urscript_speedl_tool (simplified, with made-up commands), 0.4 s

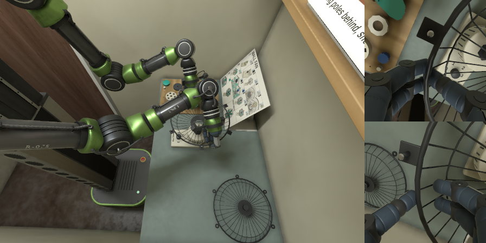R 126 640 275, 8 97 -23, -32 25 91, 16, tips 0 -16 145, 12 17 146, -12 17 146. L 39 642 524, 0 100 1, 33 1 -94, 0, tips 0 7 145, 12 -2 146, -12 -1 146. Base. Camera 877, 0 86 51, 100 0 0

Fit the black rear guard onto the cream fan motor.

right: speedl(in_tool([-0.005, 0.017, 0.067, 0.01, -0.02, -0.03]), a=5)
right: rq_move(253)
right: set_thumb([0.000, 0.000, 0.000])
right: set_index([0.000, 0.000, 0.000])
right: set_middle([0.000, 0.000, 0.000])
left: speedl(in_tool([-0.006, 0.001, 0.065, 0.00, 0.02, -0.04]), a=5)
left: rq_move(255)
left: set_thumb([0.000, 0.000, 0.000])
left: set_index([0.000, 0.000, 0.000])
left: set_middle([0.000, 0.000, 0.000])
set_base([0.000, 0.000, 0.000])
